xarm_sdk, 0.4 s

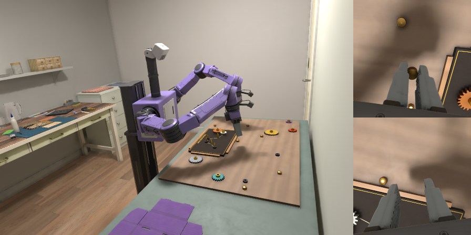R 568 -201 894, 17 5 -98, 25 -97 -1, 38. L 540 84 890, 0 0 -100, -23 -97 -1, 16. Base. Camera 650 -1317 1356, -32 89 -31, 95 31 -11
right.set_servo_cartesian([567.7, -201.3, 893.7, -179.4, -10.4, 14.3])
right.set_gripper_position(339)
left.set_servo_cartesian([539.5, 84.2, 890.2, -179.7, -0.2, -13.4])
left.set_gripper_position(144)
base.move(0.0, 0.0, 0.0)

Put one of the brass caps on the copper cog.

right.set_servo_cartesian([681.8, -246.9, 892.2, -179.9, -18.1, 10.6])
left.set_servo_cartesian([481.0, 10.7, 889.1, -179.8, 0.0, -13.4])
left.set_gripper_position(0)
